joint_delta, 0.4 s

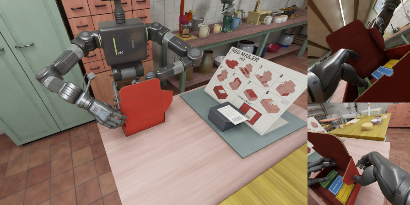R joints 70 44 -60 82 101 -52 21, 581 -130 955, -21 66 -72, 95 30 0, 30, tips 13 24 124, 21 70 126, 4 69 125, -12 70 121, -28 72 109. L joints 73 33 -103 116 -28 -71 103, 522 11 907, 73 -23 -64, -62 19 -77, 84, tips 15 1 125, 24 -99 125, 7 -98 125, -10 -41 66, -21 -39 60. Torso joints 258. Base. Camera 1115 -133 1430, -75 22 -62, 31 95 -4

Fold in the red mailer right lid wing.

R505478482533454523565503t503497500i500500500m500499500r500501500l500500500 L496498497495498500502512t501521494i500501500m500498501r500500500l500500500 B500500500
